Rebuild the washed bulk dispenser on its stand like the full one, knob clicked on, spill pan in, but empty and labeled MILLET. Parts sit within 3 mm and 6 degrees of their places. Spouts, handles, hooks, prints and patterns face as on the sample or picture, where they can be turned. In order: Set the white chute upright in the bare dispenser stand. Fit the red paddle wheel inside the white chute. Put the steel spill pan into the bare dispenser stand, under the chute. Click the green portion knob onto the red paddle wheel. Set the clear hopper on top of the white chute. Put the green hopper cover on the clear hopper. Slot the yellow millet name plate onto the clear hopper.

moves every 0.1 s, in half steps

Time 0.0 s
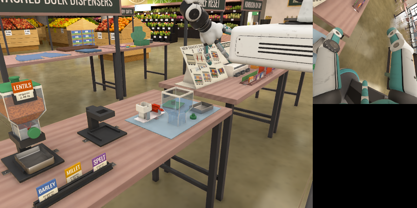C521 R574528504568560543551504414158t500410647i585472647m553573647r447573647l415472647e564403436

R503498499
R503502499
R503514499e500516500
R503530499e500532500
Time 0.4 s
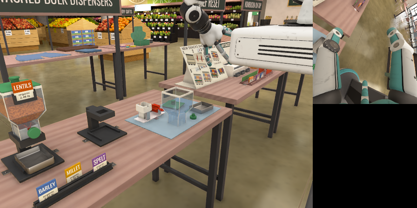C521 R574531504568560543551504414158t500410647i585472647m553573647r447573647l415472647e564404437

R503542499e499542502
R503550499e495548506
R502548501e496546505
R502540501e500542500
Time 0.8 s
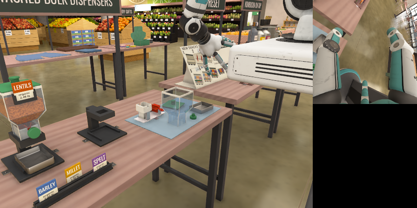C521 R574541504568560543551504414158t500410647i585472647m553573647r447573647l415472647e563414438

R503540499e500542500
R503540497e500542500
R503540499e500542500
R502540501e500542500
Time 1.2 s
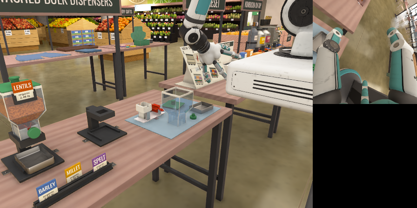C521 R574550504568560543551504414158t500410647i585472647m553573647r447573647l415472647e563423437

R503540499e500542500
R503536499e502538496
R503526499e506534492
R503514499e505520494
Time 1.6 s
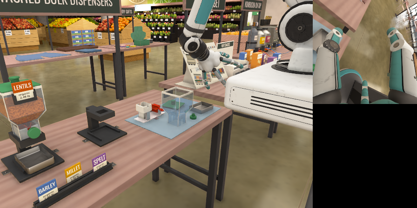C521 R574558504568560543551504414158t500410647i585472647m553573647r447573647l415472647e564432437

hold
hold
hold
hold
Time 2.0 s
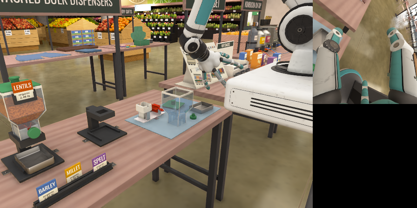C521 R574558504568560543551504414158t500410647i585472647m553573647r447573647l415472647e564432436

R478498505500498509500t500501500i499500500l501500500
R453496512498496519500t500504500i496501500m498497500r502497500l504501500
R433492516497494525500t500507500i493502500m496494500r504494500l507502500
R421492519498492530500t500509500i491503500m494492500r506492500l509503500
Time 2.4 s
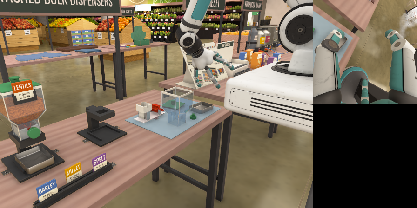C521 R562557506557569544553510416152t500416647i579474647m549568647r451568647l421474647e564431434

R414492520496492533500t500510500i491503500m494492500r506492500l509503500
R411492521497492536500t500508500i490503500m494492500r506492500l510503500
R410492523497490536500t500506500i490503500m494491500r506491500l510503500
R411492521497490536500t500505500i490504500m494491500r506491500l510504500
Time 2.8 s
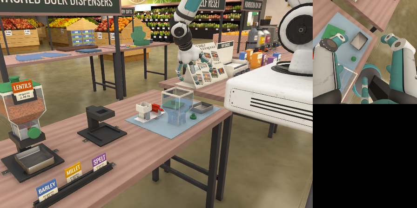C521 R542556511535582545554522419128t500426647i567478647m542557647r458557647l433478647e565429431

R411492521497492536500t500506500i490504500m494491500r506491500l510504500
R412492519498492534500t500507500i490504500m494491500r506491500l510504500
R412492519498492534500t500508500i490503500m493491500r507491500l510503500
R411490517495492535500t500508500i489503500m493491500r507491500l511503500
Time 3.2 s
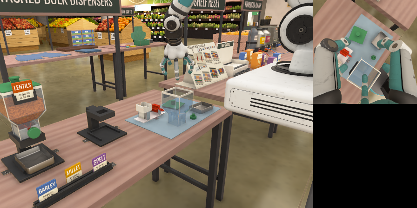C521 R521555516511589545551533421104t500435647i555482647m534547647r466547647l445482647e565430432

R412488515494492537500t500508500i489503500m493491500r507491500l511503500
R414490509491492533500t500509500i495502500m497496500r503496500l505502500
R417504500484494526500t500508500i495502500m497496500r503496500l505502500
R419522490475496517500t500509500i496501500m497497500r503497500l504501500
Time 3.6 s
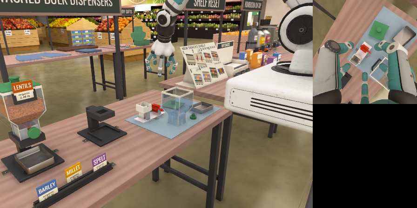C521 R502555517490593536547536420086t500446647i547485647m529540647r471540647l453485647e562432434

R428548480470496504500t500505500
R437568478468498494500t500505500
R445580477467498490500t500503499i496502499m497496499r503496499l504502499
R451580478470498489500t500507499i491503498m495492498r505492498l509503498
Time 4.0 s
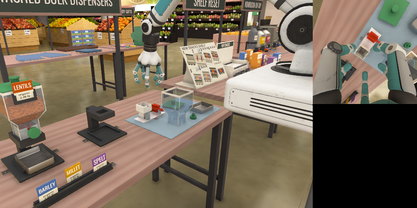C521 R488570512494599513550514415075t500452647i543486647m526536647r474536647l457486647e550445443

R463576481475500488500t500502500i501500500m501500500r499500500l499500500
R472570485482500492500i503499500l497499500
R484560491489500495500
R494550495495500498500m501502500r499502500
